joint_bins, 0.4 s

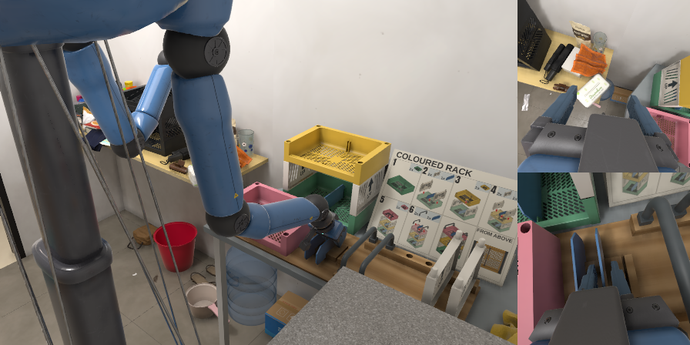R joints 7 2 75 7 -41 -11, 563 -254 847, 59 1 -81, 2 -100 0, 28. L joints 19 15 117 7 -93 -8, 592 361 1171, 64 9 -77, 14 -99 0, 94. Torso joints 832. Base. Camera -412 -775 1624, 68 58 -45, 65 -76 0

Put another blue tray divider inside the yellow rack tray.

128 128 128 128 128 128 0 128 128 128 128 128 128 255 128 128 128 128
